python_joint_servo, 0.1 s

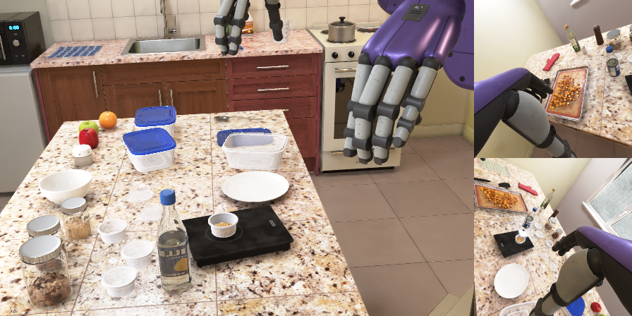R joints 40 120 -18 126 108 -61 26, 508 -616 433, 0 0 -100, 100 0 0, 168, tips 26 -19 216, 41 182 218, 11 183 219, -17 69 118, -37 67 106. L joints 101 11 -75 90 62 -98 73, 787 -37 387, 0 0 -100, -100 0 0, 168, tips 26 19 216, 37 -182 218, 7 -183 219, -22 -184 213, -49 -181 180. Torso joints 543. Camera 1606 408 740, -64 -65 -41, -70 71 -4
right.servo_j([0.702, 2.092, -0.308, 2.197, 1.879, -1.062, 0.460])
right.gripper.move(0.168)
right.move_thumb(0.026, -0.019, 0.216)
right.move_index(0.041, 0.182, 0.218)
right.move_middle(0.011, 0.183, 0.219)
right.move_ring(-0.017, 0.069, 0.118)
right.move_little(-0.037, 0.067, 0.106)
left.servo_j([1.761, 0.200, -1.314, 1.576, 1.087, -1.709, 1.279])
left.gripper.move(0.168)
left.move_thumb(0.026, 0.019, 0.216)
left.move_index(0.037, -0.182, 0.218)
left.move_middle(0.007, -0.183, 0.219)
left.move_ring(-0.022, -0.184, 0.213)
left.move_little(-0.049, -0.181, 0.180)
torso.move(0.543)

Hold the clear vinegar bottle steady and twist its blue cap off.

right.servo_j([0.725, 2.069, -0.326, 2.189, 1.864, -1.079, 0.466])
right.move_thumb(0.026, -0.018, 0.216)
right.move_middle(0.010, 0.183, 0.219)
right.move_ring(-0.017, 0.070, 0.116)
right.move_little(-0.036, 0.068, 0.105)
